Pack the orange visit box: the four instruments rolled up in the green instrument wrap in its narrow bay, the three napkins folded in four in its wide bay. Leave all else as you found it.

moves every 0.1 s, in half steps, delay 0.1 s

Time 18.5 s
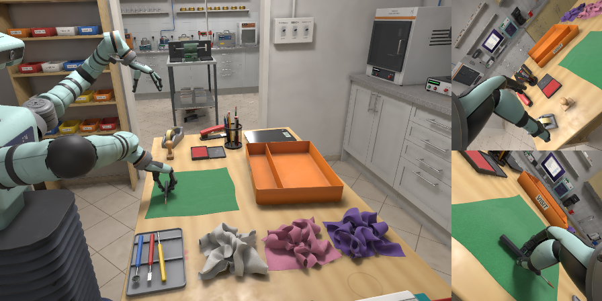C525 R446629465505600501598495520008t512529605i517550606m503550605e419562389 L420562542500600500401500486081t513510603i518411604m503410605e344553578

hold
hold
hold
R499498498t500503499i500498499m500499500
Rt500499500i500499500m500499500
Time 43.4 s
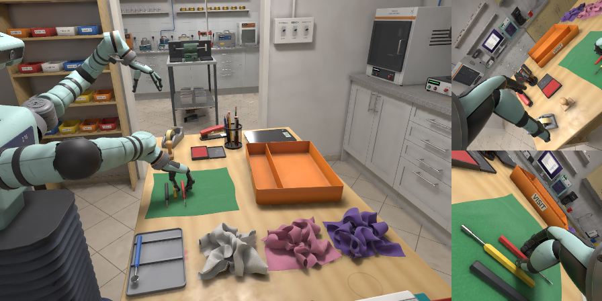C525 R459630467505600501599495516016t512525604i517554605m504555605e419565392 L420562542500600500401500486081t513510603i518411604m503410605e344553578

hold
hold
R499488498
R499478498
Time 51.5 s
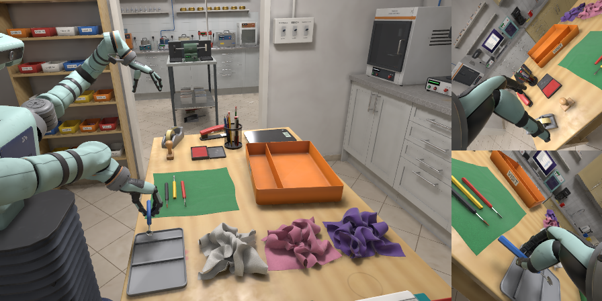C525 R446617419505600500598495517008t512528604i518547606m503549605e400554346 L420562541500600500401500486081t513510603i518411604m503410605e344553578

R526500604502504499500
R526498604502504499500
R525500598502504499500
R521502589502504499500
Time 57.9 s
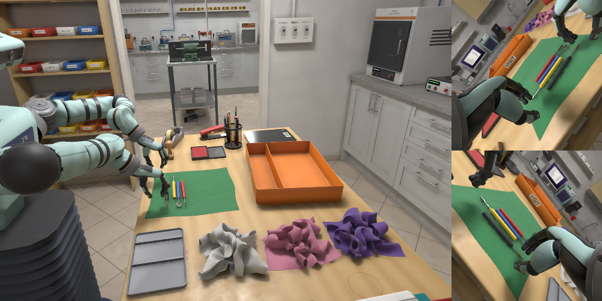C525 R442622446505600502595495531024t513521605i517558605m503558605e413556366 L435620488505600500400505503024t513479605i518442606m504442605e383582560

R492526491 L504534491
R494518494 L501522494
R493508497 L499510498
L497502499
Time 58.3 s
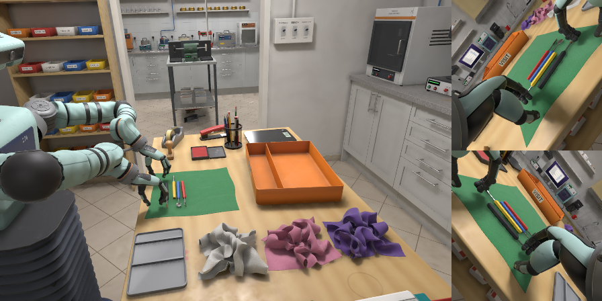C525 R441628444505600502595495531024t513521605i517558605m503558605e413559365 L436628486505600500400505503024t513479605i518442606m504442605e384588558

hold
hold
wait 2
L497494499
R498496501 L496492500
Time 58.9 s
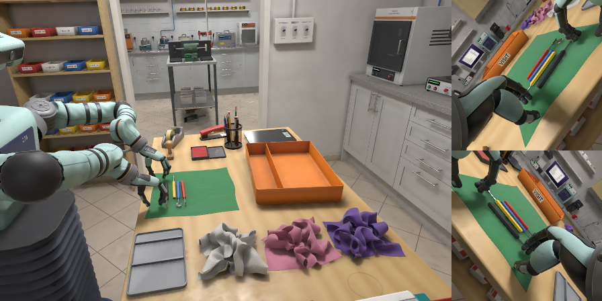C525 R441628444505600502595495531024t513521605i517558605m503558605e413560365 L436628486505600500400505503024t513479605i518442606m504442605e384589558

hold
hold
hold
R497500499 L500500500
R497502499 L500502500
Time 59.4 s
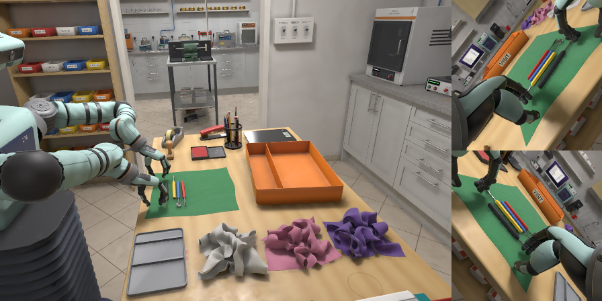C525 R441628444505600502595495531024t513521605i517558605m503558605e413560365 L435627486505600500400505503024t513479605i518442606m504442605e384588558

R498504501 L497504499
R498504501 L497506499
R497504499 L497506499502500499500
R497504499 L498506501
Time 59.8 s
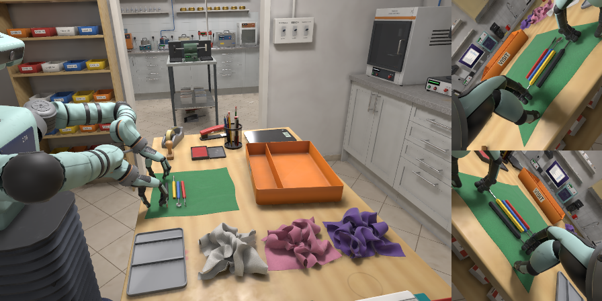C525 R441629444505600502595495531024t513521605i517558605m503558605e414560366 L436629486505600500400505503024t513479605i518442606m504442605e384589558

R497504499 L498506501
R497502499
L497500499
hold
hold
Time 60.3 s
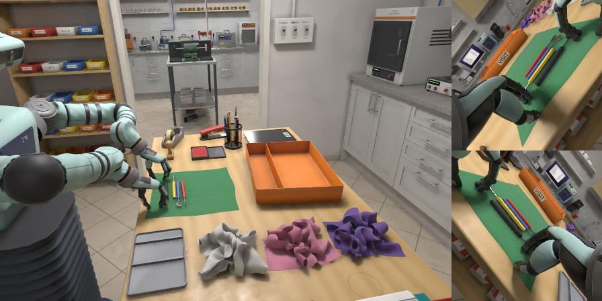C525 R441630444505600502595495531024t513521605i517558605m503558605e414561366 L436630486505600500400505503024t513479605i518442606m504442605e384590558

hold
R500500500497500502500 L499500498499502503500
R501500502496500505500 L499502498499502506500
R501502502497500507500t500499500 L500504500499500506500
R503502501499500506500 L502504499500500504500
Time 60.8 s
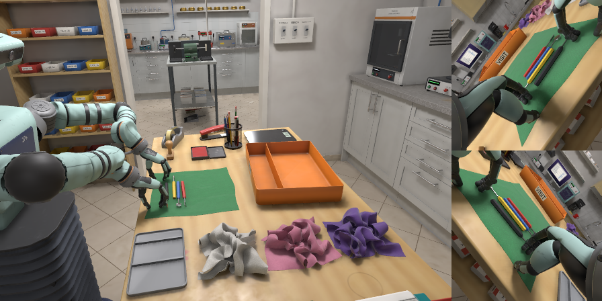C525 R441631444503600500595497531024t513521604i517558605m503558605e414561367 L436630486503600500400503504023t512478605i518442606m504442605e384590558

L500504500500500504500
Lt501501500
hold
hold
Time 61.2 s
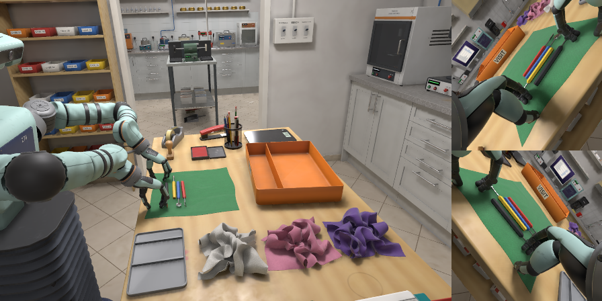C525 R441631444500600500595500531024t512520604i517558605m503557605e414561367 L436631486500600500400500504024t512479604i518443605m504443605e384590557

R502500499t500505500i500497500m500495500 L500504500t501495500i500505500m500505500
R503500501 L503504501
R503502501i501496500m500495500 L503504501i500505500m500505500
R504502500t500505500i501496500m500495500 L503504501t500495500i500506500m500505500
R504502500m500495500 L503504501i500506500m500505500
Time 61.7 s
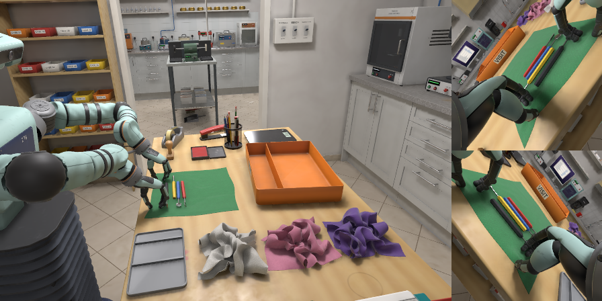C525 R442631445500600500595500531018t512524604i517555605m503553605e414561367 L436631486500600500400500504016t513476604i518447605m504447605e384590557

R506502501t500505500i500496500m500495500 L504504500t500496500i500506500m500505500
Rt500505500i500496500m500495500 Lt500495500i500506500m500505500
R503502501t501506500i500496500m500495500 L502504499t500495500i500506500m500505500
R504502500t501506500i500496500m500495500 L502504499t500495500i500507499m500506500
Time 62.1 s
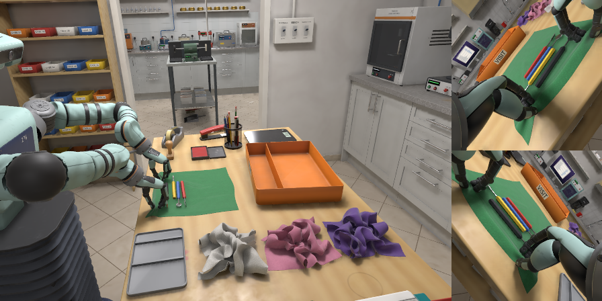C525 R442631445500600500595500531008t512527605i518549605m503546605e414561367 L437631486501600500400501504005t513471605i518453606m504454606e385590557

R506502501t501507500i500496501m500494500 L503504501t500494500i500507498m500506500
Rt500507499i500496500m500494499 Lt500494500i500506498m500506500
Rt500508499i500494499m500495499 Lt500494500
Rt500508499i500493498 Lt501488496i499507497m500504498
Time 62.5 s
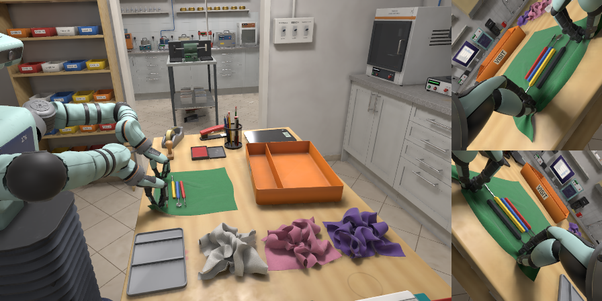C525 R443631445500600500595500531000t513532605i518546606m503541606e414561368 L438630486500600500400500504000t513468606i518459605m504460606e385590556

Rt500503499 Lt502478491i498513494m501507496
Lt503471486i497517491m501509494
R499504498i499495499 Lt503473487
hold
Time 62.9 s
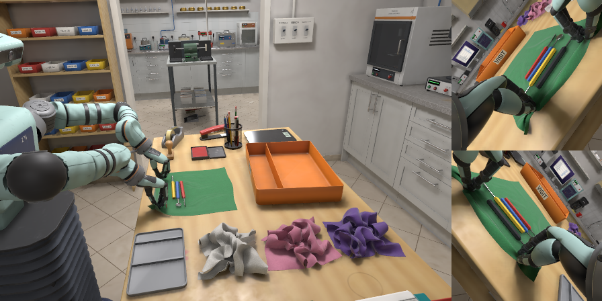C525 R443631445500600500595500531000t513532605i519542605m503540606e414561368 L438631486500600500400500504000t512466605i518462604m504461606e385590556

Rt500505499i499499500
Rt501514496i498494498m501495498
Rt502523491i498488494m501492496
Rt503529487i498483492m502489495
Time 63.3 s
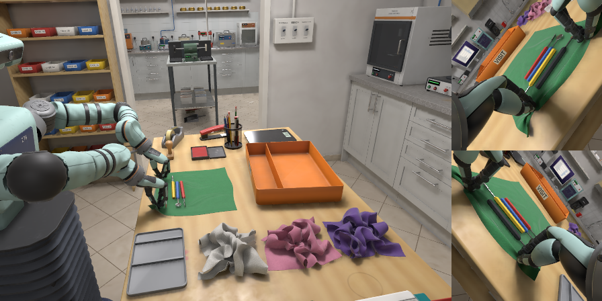C525 R443631445500600500595500531000t512533605i518542606m503541606e414561368 L438631486500600500400500504000t511464605i518463604m503461605e385590556

hold
hold
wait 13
R502500499 L500500500
R502496499 L501496502
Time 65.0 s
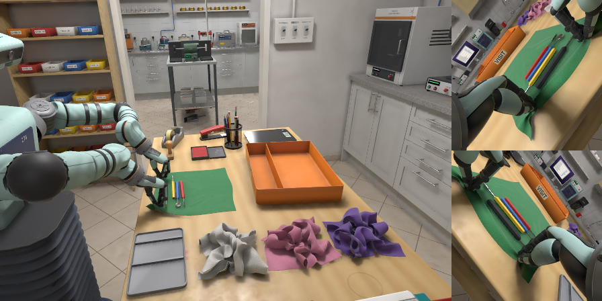C525 R443631445500600500595500531000t512534605i517543606m502539606e414561368 L438631486500600500400500504000t511463604i518463604m503461605e385590556

R504490500m503491494 L502490503
R506484501 L504484502
R506482501499500503500i498482491 L506482501501498502500
R507482500500500504500m503490494 L506482501500498504500
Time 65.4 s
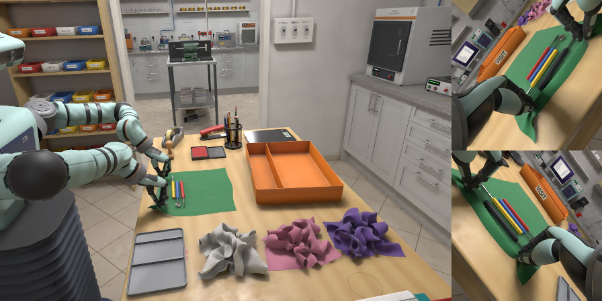C525 R445629445500600500595500531000t512535605i517543606m502540606e414560368 L439629486500600500400500504000t511462604i518463604m503461605e385589556

R509484499499500506500 L506484501499500506500
R510486501500500507500 L510484501499500506500
R511486502500500507500 L511486502500500507500
R513486501499500506500 L511488502500500507500
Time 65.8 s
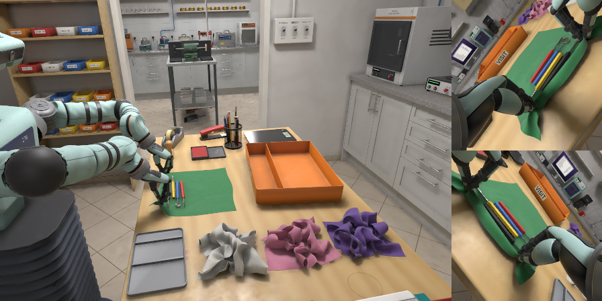C525 R447626446496600499595505531000t512536605i519542606m502540606e414559368 L441626487496600499400496503000t511462604i518463604m503461605e386586555

R513488501499500506500 L513486501499500506500
R513488501500500507500i497483492 L513486501499500506500
R513488501500500507500 L514488503500500507500
R514490500499500506500 L515490502500500507500
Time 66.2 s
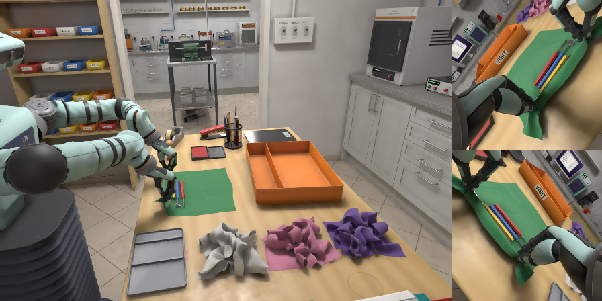C525 R450624446490600499595510531000t512536605i519542606m502540607e414558369 L444624487491600499400491503000t511462604i518463604m503461605e388584554

R513492501498500504500 L513492501
R508494502499500503500 L508494502499500503500
hold
R499496498
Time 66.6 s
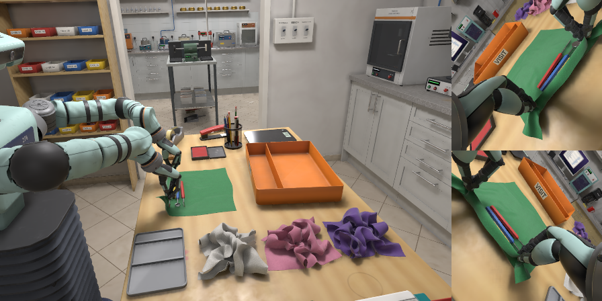C525 R453622446486599498594514531000t512536605i518542606m502540607e415558370 L447623488487599499401487504000t511462604i518463604m503461605e389583552

L497496499
hold
hold
hold
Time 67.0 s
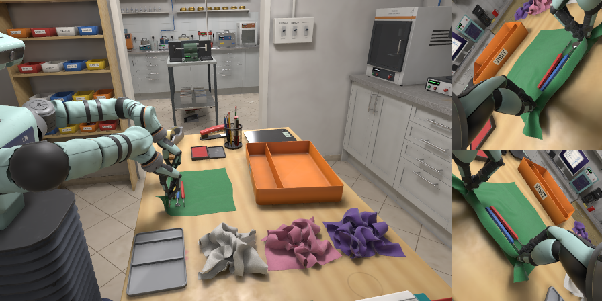C525 R453622446487599498594513531000t512536605i518542606m502540607e414558370 L447622488486599499401486504000t511462604i518463604m503461605e389583552

hold
hold
R500494500499500503500 L500494500
R503492501 L503492501499500503500
R506490501499500503500 L506488501
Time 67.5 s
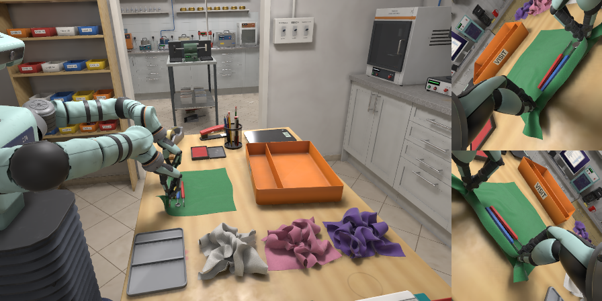C525 R453622446485599498594515531000t512536605i518542606m502540607e415558370 L447622488486599498401486504000t511462604i518463604m503461605e389583552

R507488500499500506500 L507486500499500506500
R507486500499500506500 L507486500499500506500
R508486502500500504500 L510488501499500506500
R508488502500500504500 L510488501499500506500
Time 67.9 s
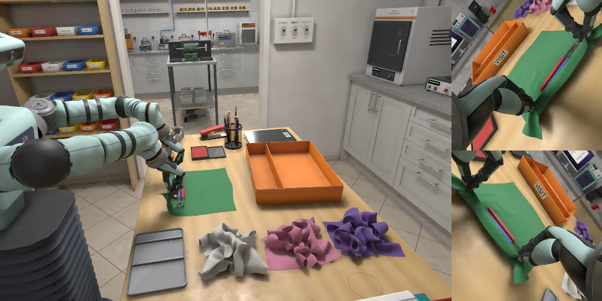C525 R455620447482598497593518531000t512536605i518542606m502540607e415557372 L449620488483598498402483504000t511462604i518463604m503461605e390581551

R510490501499500506500 L508488502499500506500
R510490501499500506500 L508488502
R510490501499500506500 L510488501499500503500
R510490501499500506500 L510490501499500506500
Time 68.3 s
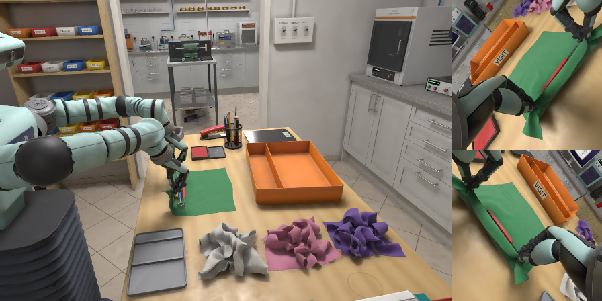C525 R458618447477597497592523531000t512536605i518542606m502540607e415557374 L452618488478598497402479504000t511462604i518463604m503461605e392580549

R510490501500500504500 L511490502500500507500
R510490501500502504500 L511490502499500506500
R512492500499502506500 L511490502499500506500
R513492501499500506500 L511492502500500504500
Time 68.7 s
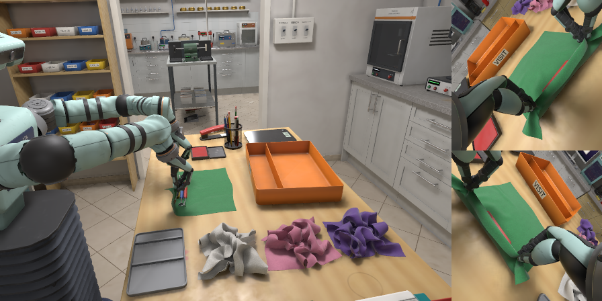C525 R460617447473596497592527530000t512536605i518542606m502540607e416557376 L455616489474596496404474504000t511462604i518463604m503461605e393579546

R511492502499500506500 L510492501500500504500
R508492502 L508494502499500503500
R506494501499500503500 L506494501499500503500
hold
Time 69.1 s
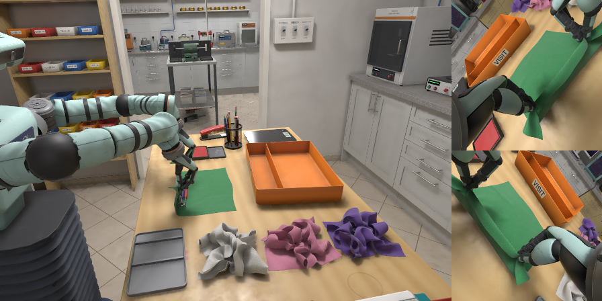C525 R463616448470595496591530530000t512536605i518542606m502541607e416557379 L457616489470595496405470504000t511462604i518463604m503461605e395578544

R499496498
hold
hold
hold
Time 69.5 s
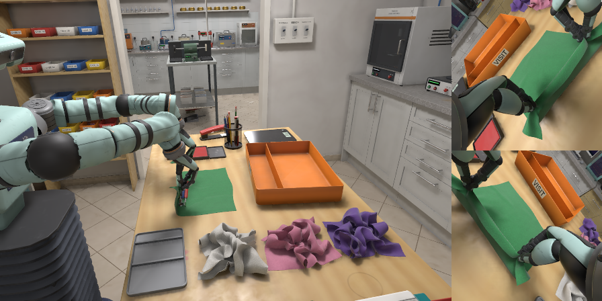C525 R463615448469595496590531530000t512536605i518542606m502541607e417557379 L458615489470595496405470504000t511462604i518463604m503461605e395578543

hold
hold
hold
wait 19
R500498500 L503498501
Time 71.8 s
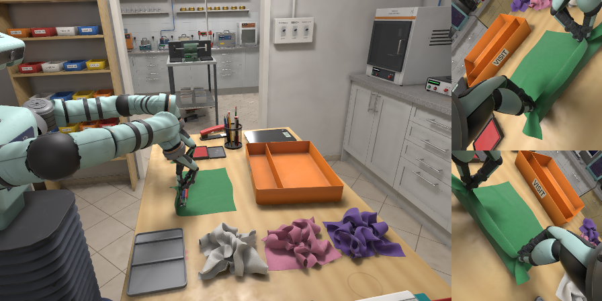C525 R463615448469595496590531530000t512536605i518542606m502541607e417557379 L458615489470595496405470504000t511462604i518463604m503461605e395578543

R506500501 L508500502499500503500
R508504502501500502500 L511504502
R510506501499500503500 L513506501
R510506501 L513506501501500502500
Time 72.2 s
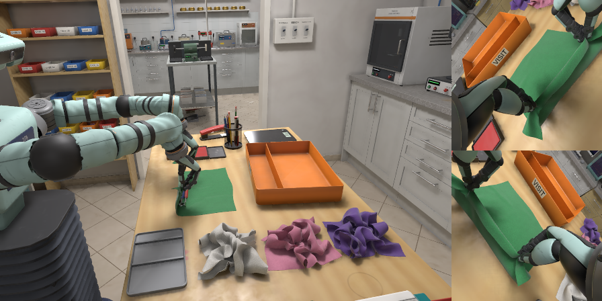C525 R465616448468595496590531530000t512536605i518542606m502541607e417558380 L459616489468595495405469504000t511462604i518463604m503461605e396578542

R508506502 L513506501
R507508500501500502500 L511508502499500503500
R507510500 L508510502
R507510500 L508510502
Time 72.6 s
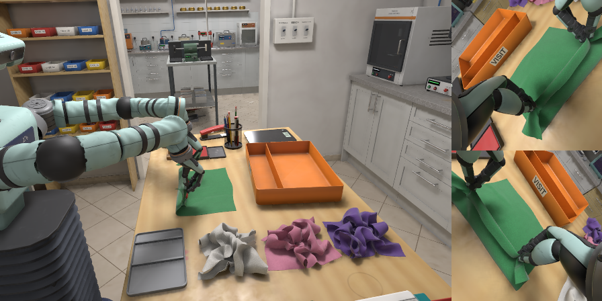C525 R468619448467594496589533530000t512536605i518542606m502541607e418560383 L463619490466594495406466505000t511462604i518463604m503461605e397579539

R506510501499500503500 L507510503501500502500
R506512501 L506512501499498503500
R504514500499500503500 L504514500499500503500
R503514501 L503514501499500503500
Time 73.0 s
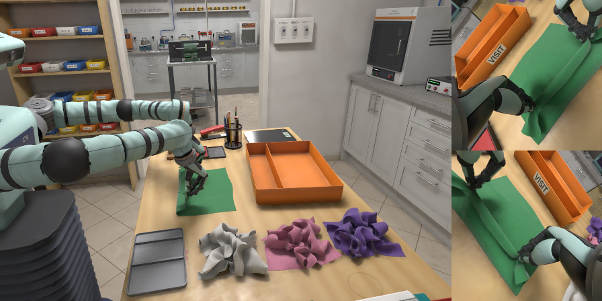C525 R470622449465594495589535530000t512536605i518542606m502541607e418562385 L465622490464593495407465504000t511462604i518463604m503461605e398581537

R503514501499500503500 L503514501
R502514499 L500514500
R497516499 L497514499500500500500
R494516499 L496514500
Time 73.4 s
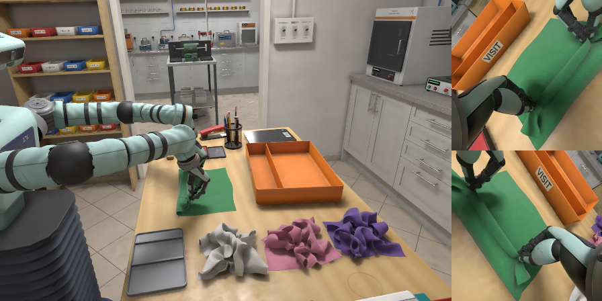C525 R470625449463593495588537530000t512536605i518542606m502541607e419564387 L466625490463593495407463504000t511462604i518463604m503461605e398583535

R494514499 L496514500
R494510499 L494510499
R494506499 L493506500
R494502499 L496502500
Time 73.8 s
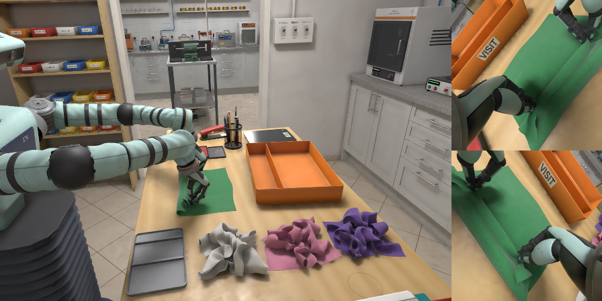C525 R470629449463593495588537530000t512536605i519542606m502541607e419566386 L465629490463593495407463504000t511462604i518463604m503461605e398585535

hold
L497498499
hold
hold
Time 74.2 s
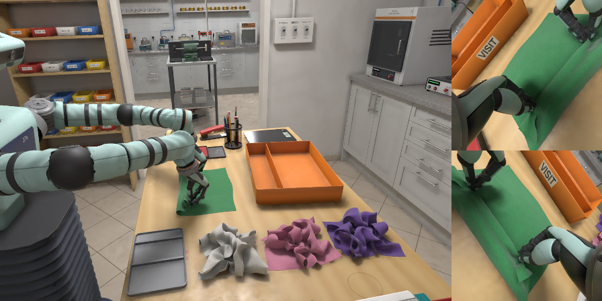C525 R470630449463593495588536530000t512536605i519542606m502541607e419567386 L465630490463593495407463504000t511462604i518463604m503461605e398585536

hold
L496496500
hold
hold
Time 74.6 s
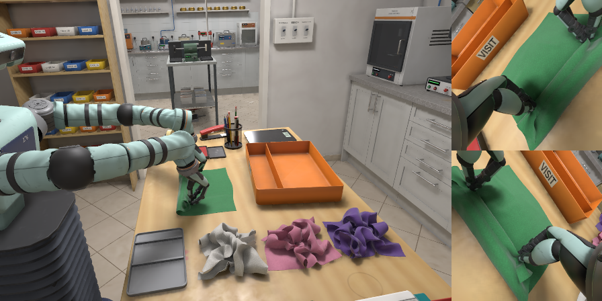C525 R470630449463593495588537530000t512536605i519542606m502541607e419567386 L465630490463593495407463504000t511462604i518463604m503461605e398585536

hold
L497498499
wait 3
R499496498 L498496501
R500496500t503520491i498487494m502493495 Lt504482491i498509495m501505496
R500496500t501505497i499499498m501503498 L500496500t503497497i500497500m501496499
R502496499t501492500i500509500m501511499 L503496501t502510500i500486501m500487500
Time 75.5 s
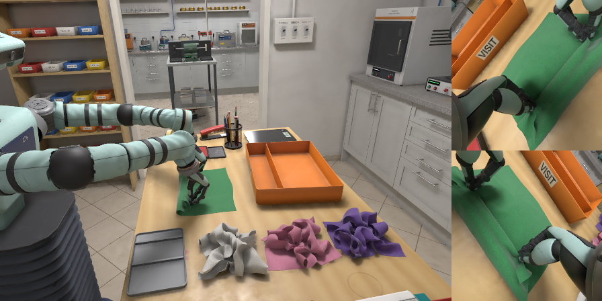C525 R470630449463593495588537530000t512536605i518543606m502541607e419567386 L465630490463593495407463504000t511462604i518463604m503460605e398585536

R502496499t502489500i501512500m501512499 Lt502514501i500485502m501487500
R502498499t502487500i501510499m501510499 L500496500i501489501
R500496500t500493500i500505500m501504500 L500496500i499494501
R500496500t500498500i500501500 L500496500t500502500i499498500
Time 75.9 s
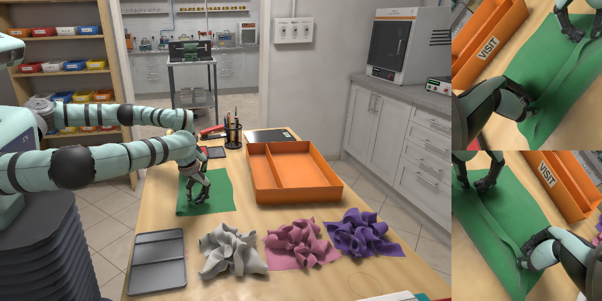C525 R471630449463593495588537530014t513527604i518553605m503553605e419567387 L466630490463593495407463504012t513473604i519448606m504448605e398585535

Ri500499500
Ri500499500
Li500499500
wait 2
R500492500t500496500i500504500m500504500 L500492500t500504500i500494499m500496500
R503486501 L503486501
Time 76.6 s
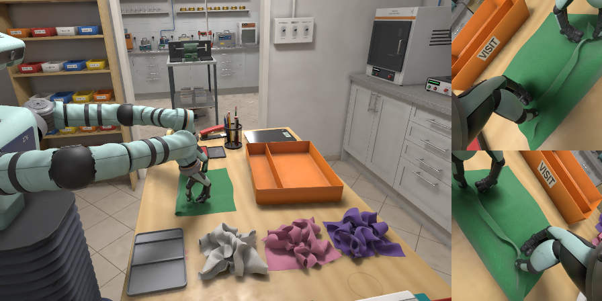C525 R471629449463593495588537530016t513525604i518554605m504554605e419567387 L467630490463593495407463504016t513475604i518447605m504446605e398585535

R503480501i500503500 L503480501i500496500
R501476502 L503476501
R500474500501500497500 L500474500499500498500i500501500
R497476499503500493500 L497474499498500494500i500501500
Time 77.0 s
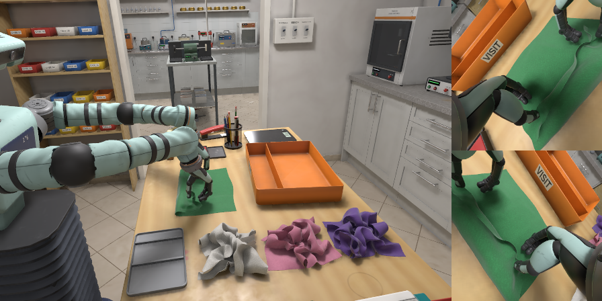C525 R472626449463593495588536530024t513521604i518558605m504558605e419565388 L468626491463593495407463504024t513479604i518441605m504443605e399583534

R493478500509498487500 L493476497498500485500
R491478501511498481500 L490478495495500477500
R486478504512500478500 L485478488494502475500
R482478509514500477500 L483478485494502475500
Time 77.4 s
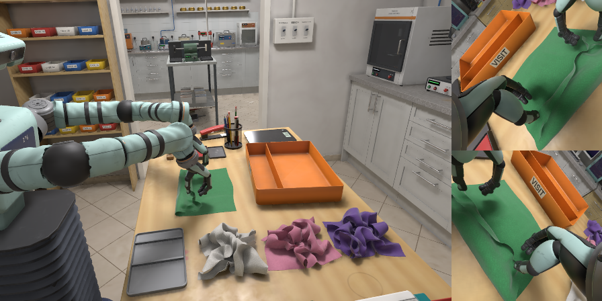C525 R472622450472596500591526532024t513521604i518558605m504558605e418563383 L468622490473596493404474505024t513479604i518442605m504442605e397583539

R479480511514500477500 L480482484493500474500
R476484511513500480500e495508470 L476482482492500477500
R478486510511498484500 L479486482494502480500
R484490508509498487500 L484490486496502486500
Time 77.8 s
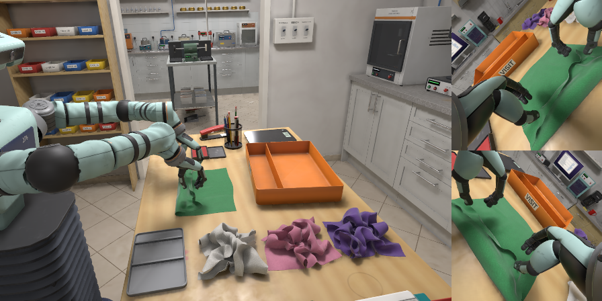C525 R469618452488599508594509534024t513521604i518558605m504558605e417562374 L465619487490599489401491506024t513479604i518442605m504442605e393584546

R490494504505500492500 L491494494
L496496498499500498500
hold
hold
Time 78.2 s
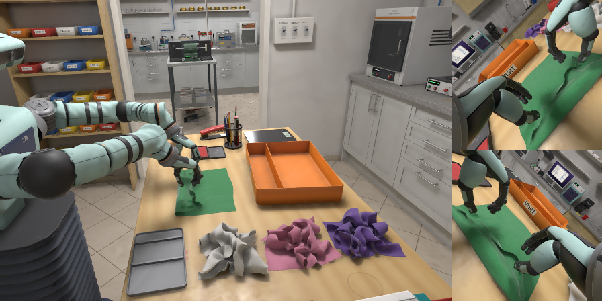C525 R467617453496599513594500534024t513521604i518558605m504558605e416562372 L463617484499599486400500507024t513479604i518442605m504442605e391586548

B501500500
R497496499 B509500500
B522500500
B532500500
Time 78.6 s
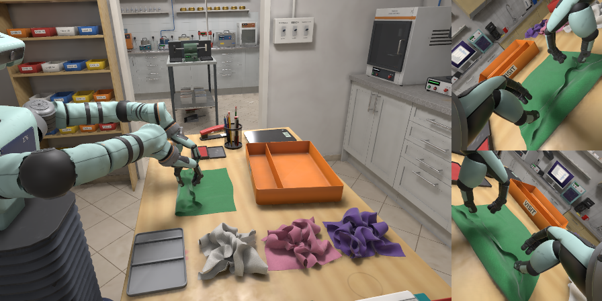C525 R467617454495599513594500534024t513521604i518558605m504558605e418562372 L463617484499599486400500507024t513479604i518442605m504442605e393586549

B536500500
B532500500
B521500500
hold
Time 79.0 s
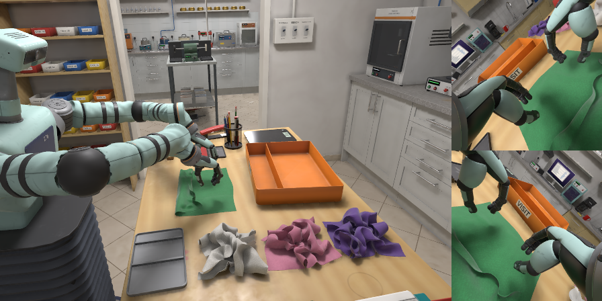C525 R484618456494599513594501534024t513521604i518558605m504558605e432563374 L480618487498599486400499507024t513479604i518442605m504442605e407586550

hold
hold
hold
hold
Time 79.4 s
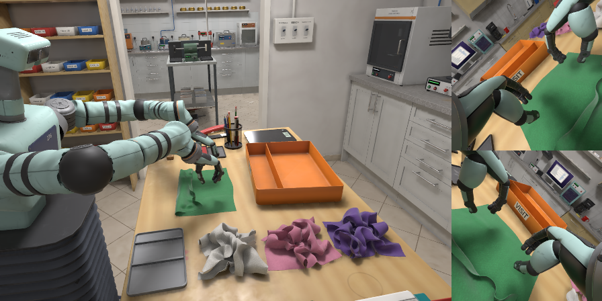C525 R483616456496599513594499534024t513521604i518558605m504558605e433562374 L478616487499599486400500507024t513479604i518442605m504442605e409585551

hold
hold
hold
hold
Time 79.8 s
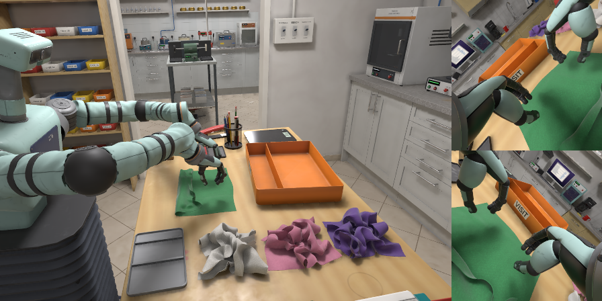C525 R485618456495599513594500534024t513521604i518558605m504558605e434562374 L481618487498599486400499507024t513479604i518442605m504442605e409586551

hold
R511504498497500499500 L510504505503500501500
R523510495494502499500 L523510514504498500500
R532514491492504498500 L531514518509498499500
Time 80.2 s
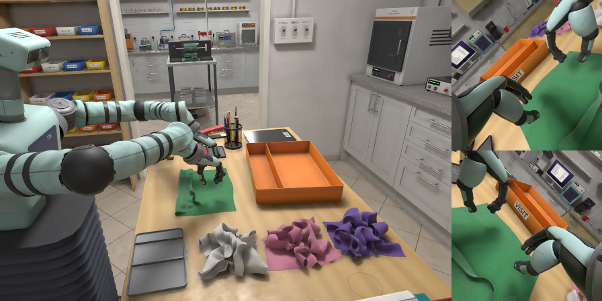C525 R485617456496599512594500534024t513521604i518558605m504558605e434562375 L481617487498599487400499507024t513479604i518442605m504442605e409586550

R536518489490504495500 L534518523512496497500
R531518490490502495500 L532518520512496497500
R525518491490502495500 L524518515512498497500
R517518494491502496500 L516518511511498498500
